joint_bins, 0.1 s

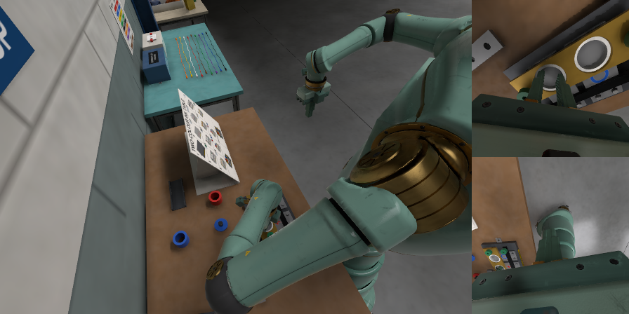R joints 80 41 -94 116 108 -101 127, 375 -156 233, 0 0 -100, -35 -94 0, 0. L joints 36 55 -84 116 67 -84 108, 263 243 42, 0 0 -100, 27 -96 0, 22. Torso joints 511. Base. Camera 56 500 806, 51 -41 -76, -71 -70 -10

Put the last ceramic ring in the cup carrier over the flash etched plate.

128 128 128 128 128 128 128 0 128 128 128 128 128 128 128 58 128 128 128 128
